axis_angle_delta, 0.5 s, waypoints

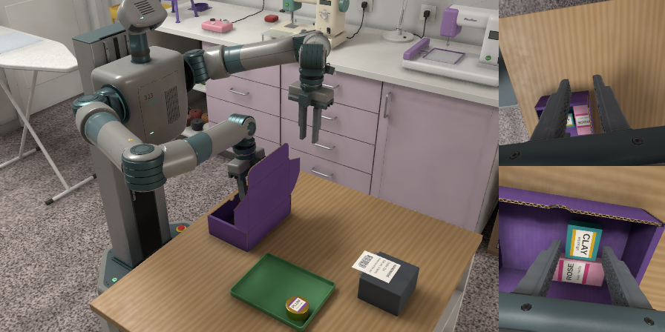R 549 -55 55, 14 0 -99, 0 100 0, 57. L 629 132 228, -1 0 -100, 100 1 -1, 32. Base. Camera 1325 -1060 993, -52 67 -53, 80 60 -3

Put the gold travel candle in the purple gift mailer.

right position: 0.9 -8.8 5.5; rotation: 0.77 -0.61 -0.21 0.1; gripper: 6.0
left position: 0.0 0.0 0.0; rotation: 0.32 -0.29 0.90 0.2; gripper: 3.2
base: 0.0 0.0 0.0
